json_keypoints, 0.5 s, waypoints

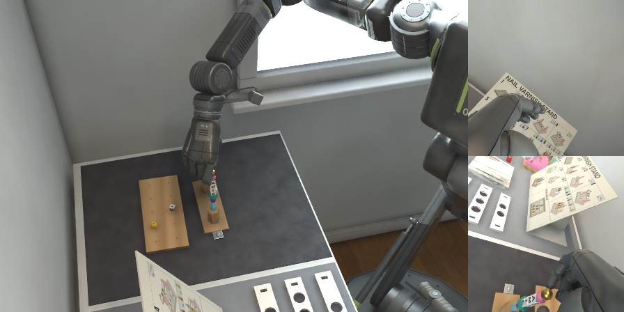R 387 -433 156, -1 0 -100, 81 58 -1, 12, tips 17 28 107, 18 66 108, 6 43 74, -10 40 66, -21 39 59. L 510 105 387, -5 -98 -18, -100 5 1, 96, tips 15 12 123, 21 -106 124, 4 -106 125, -13 -107 122, -28 -104 102. Base. Camera 944 234 1088, -48 -51 -71, -73 69 0
{"right": {"points": [388.1, -433.7, 275.8, 373.6, -442.9, 155.9, 399.8, -424.1, 155.6], "thumb": [17.0, 27.5, 106.7], "index": [17.7, 66.1, 107.9], "middle": [6.5, 43.3, 74.0], "ring": [-9.8, 39.9, 66.5], "little": [-21.5, 38.9, 59.3]}, "left": {"points": [516.3, 222.6, 408.0, 452.2, 107.6, 387.5, 568.0, 101.7, 386.3], "thumb": [15.0, 12.0, 123.1], "index": [21.1, -105.6, 124.2], "middle": [4.0, -106.2, 125.3], "ring": [-12.6, -106.9, 121.5], "little": [-28.2, -104.4, 102.2]}, "base": [0.0, 0.0, 0.000]}

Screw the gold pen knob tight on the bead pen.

{"right": {"points": [388.6, -429.7, 276.7, 387.4, -446.1, 156.7, 388.6, -413.4, 156.7], "thumb": [17.0, 27.4, 106.7], "index": [18.0, 66.0, 107.7], "middle": [6.5, 44.0, 74.0], "little": [-21.2, 38.8, 59.4]}, "left": {"points": [516.7, 222.8, 407.6, 452.6, 107.8, 387.4, 568.4, 101.9, 386.1]}, "base": [0.0, 0.1, 0.000]}
